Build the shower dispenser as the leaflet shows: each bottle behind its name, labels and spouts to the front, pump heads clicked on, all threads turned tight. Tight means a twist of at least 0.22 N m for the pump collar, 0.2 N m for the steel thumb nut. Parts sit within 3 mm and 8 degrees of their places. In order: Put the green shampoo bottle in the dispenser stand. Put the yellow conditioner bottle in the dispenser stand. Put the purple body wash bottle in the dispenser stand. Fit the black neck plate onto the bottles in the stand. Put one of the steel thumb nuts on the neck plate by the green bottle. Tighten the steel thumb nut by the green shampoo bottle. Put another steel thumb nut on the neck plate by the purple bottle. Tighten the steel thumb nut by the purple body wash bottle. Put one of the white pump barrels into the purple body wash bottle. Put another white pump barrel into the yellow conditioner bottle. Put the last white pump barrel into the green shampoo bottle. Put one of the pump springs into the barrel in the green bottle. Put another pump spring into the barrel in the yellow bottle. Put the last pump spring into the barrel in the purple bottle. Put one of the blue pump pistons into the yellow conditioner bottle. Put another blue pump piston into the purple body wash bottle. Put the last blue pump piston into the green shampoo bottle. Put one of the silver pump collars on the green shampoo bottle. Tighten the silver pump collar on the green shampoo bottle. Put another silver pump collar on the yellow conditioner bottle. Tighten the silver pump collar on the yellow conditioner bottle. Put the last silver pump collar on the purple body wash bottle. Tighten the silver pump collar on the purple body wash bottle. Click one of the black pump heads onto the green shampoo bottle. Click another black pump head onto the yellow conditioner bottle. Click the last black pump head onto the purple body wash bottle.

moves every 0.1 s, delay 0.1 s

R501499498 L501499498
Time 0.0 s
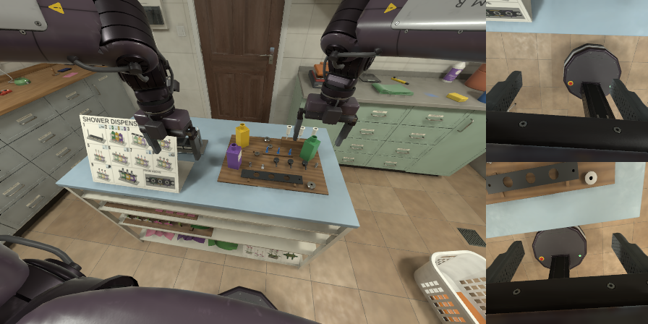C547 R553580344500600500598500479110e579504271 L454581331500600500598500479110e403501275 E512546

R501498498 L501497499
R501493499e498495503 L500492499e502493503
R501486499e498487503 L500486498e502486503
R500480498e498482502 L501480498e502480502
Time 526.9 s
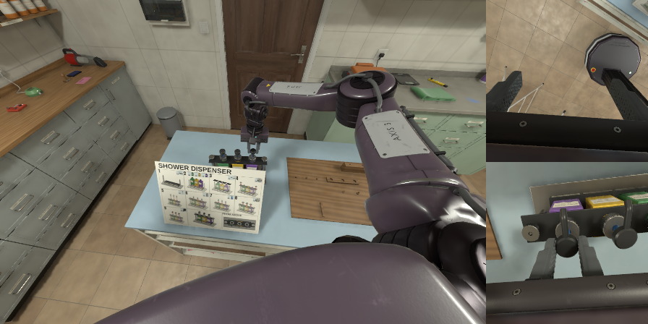C552 R511643374500600500400500505026e562549326 L364578259500600500595500530110e399500191 E483552

hold
hold
R502505499
R502507499
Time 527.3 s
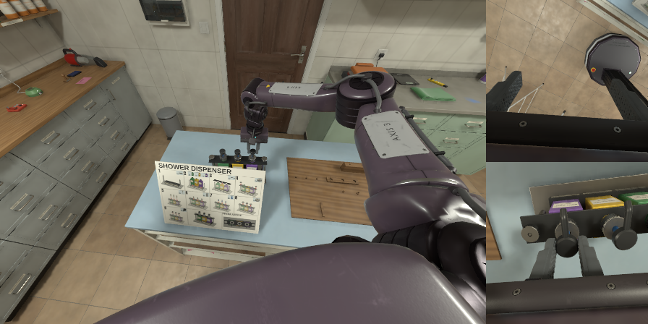C552 R511644374500600500400500505026e562549326 L364578259500600500595500530110e399500191 E483552

R502509499500500499500
R503510499
R503510499
R502508499
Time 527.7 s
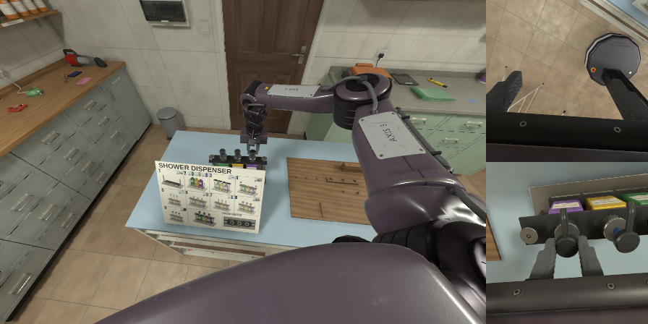C552 R511645375500600500400500505026e561550327 L364578259500600500595500530110e399500192 E483552

hold
hold
R503503498
R503498498
R503495499
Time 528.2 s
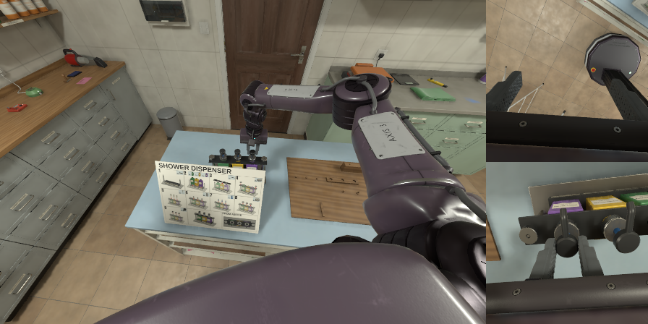C552 R511645374500600500400500505026e561550327 L364578259500600500595500530110e399500192 E483552

R502493499
hold
hold
hold
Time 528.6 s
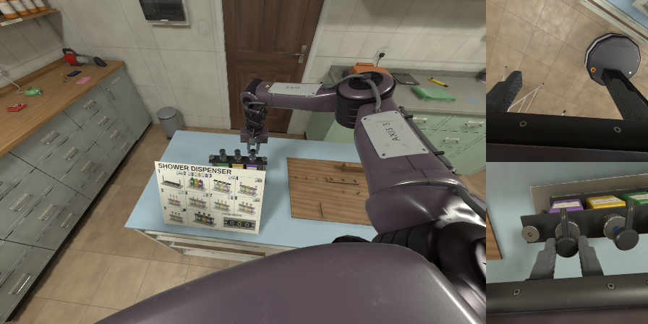C552 R511644374501600500400501505026e562549326 L364578259500600500595500530110e399500191 E483552

hold
R501502499
R501505499
R502505499
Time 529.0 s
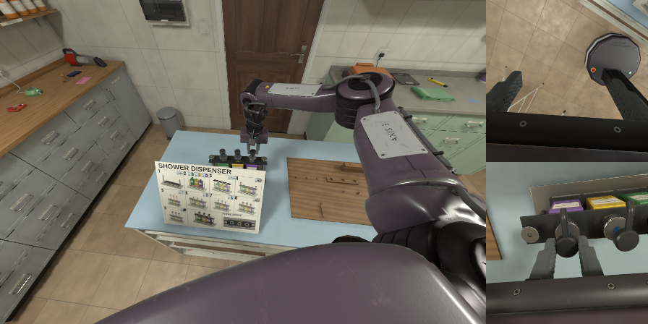C552 R511645374501600500400501505026e561550326 L364578259500600500595500530110e399500191 E483552

R502503499500500500511
R502502499500501500500
hold
hold
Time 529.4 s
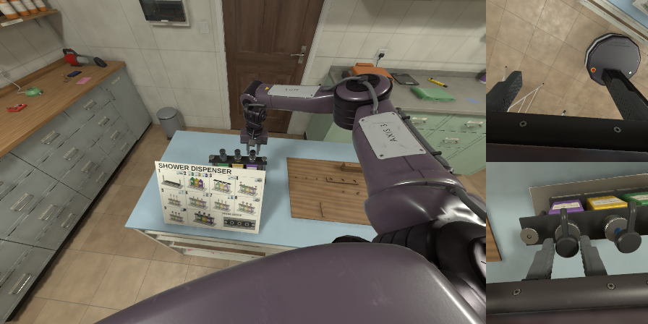C552 R511646374501600500400501506037e561550326 L364578259500600500595500530110e399500191 E483552

hold
hold
hold
R501498498
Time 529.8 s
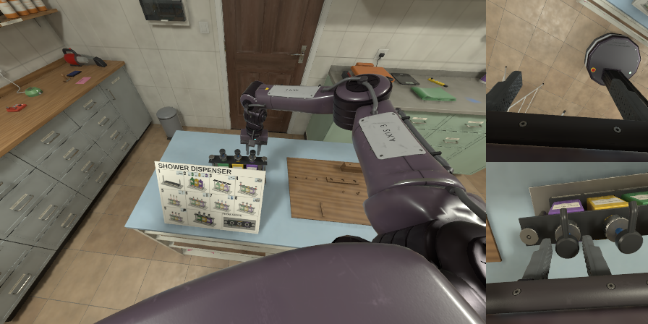C552 R511646374501600500400501506037e561550326 L364578259500600500595500530110e399500191 E483552

R501496499
R502485500
R498473500500500500509
R481467502e479479500
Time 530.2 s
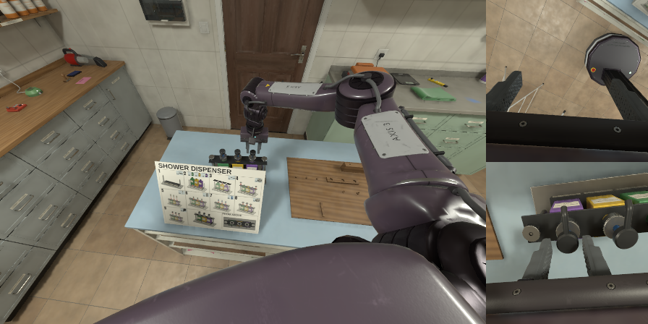C552 R511641374501600500400501506037e562549326 L364578259500600500595500530110e399500191 E483552

R464467505500500501519e459477500
R455471507e447483498
R455478507500499500519e444492495
R466484505e454499494
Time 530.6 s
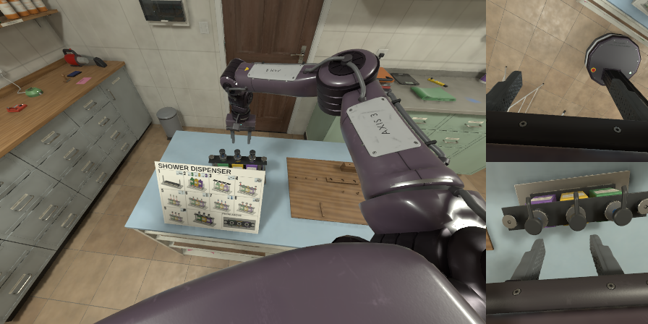C552 R492628377500600500400500506060e542540325 L364578259500600500595500530110e399500191 E483552

R479489503e468501494
R493495500
R501498499
hold
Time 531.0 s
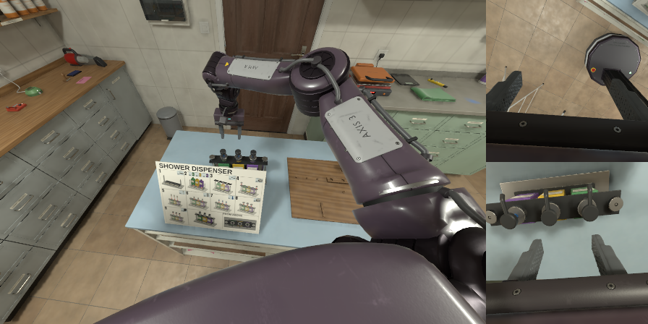C552 R487625378500600500400500505060e536539323 L365578259500600500595500530110e399500191 E483552

hold
hold
hold
hold
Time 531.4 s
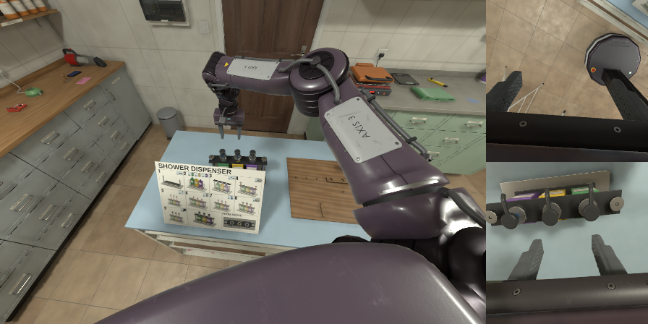C552 R486625378500600500400500505060e535539323 L364578259500600500595500530110e399500191 E483552

R502500498
R503500498
hold
hold
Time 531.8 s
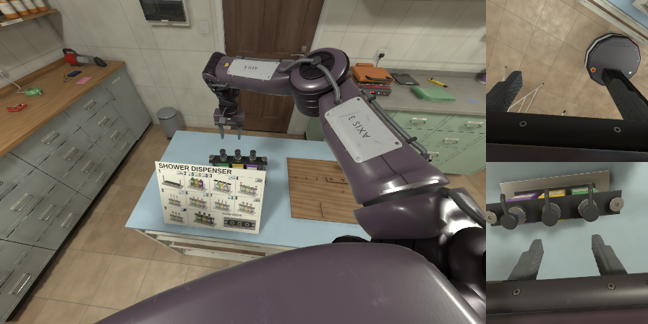C552 R486625378500600500400500505060e535539323 L364578259500600500595500530110e399500191 E483552

hold
hold
hold
hold
hold
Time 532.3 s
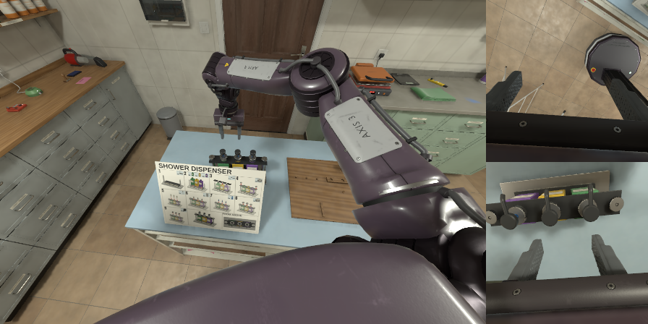C552 R486625378500600500400500505060e535539323 L364578259500600500595500530110e399500191 E483552

hold
hold
hold
hold
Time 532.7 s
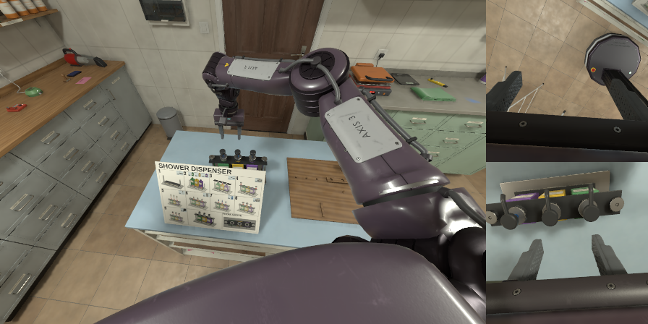C552 R486625378500600500400500505060e535539323 L364578259500600500595500530110e399500191 E483552

hold
hold
hold
hold
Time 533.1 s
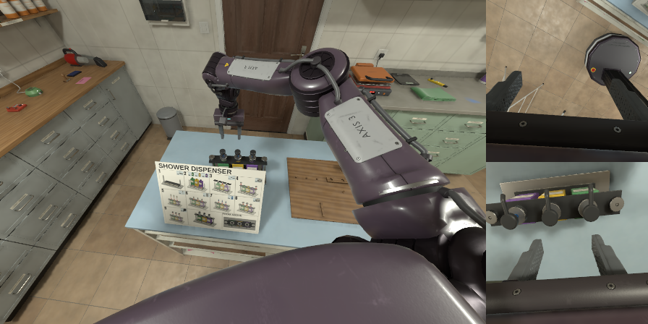C552 R486625378500600500400500505060e535539323 L364578259500600500595500530110e399500191 E483552

done
